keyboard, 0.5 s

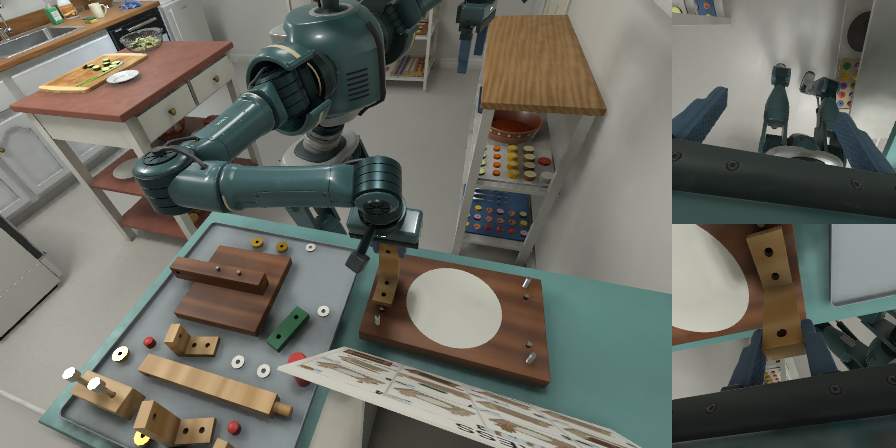R 52 476 405, 12 95 29, -95 2 32, 35. L 296 327 862, 0 100 0, -55 0 -83, 110. Base. Camera 613, -7 70 71, 100 10 0

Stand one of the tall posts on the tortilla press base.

R> f9 x35
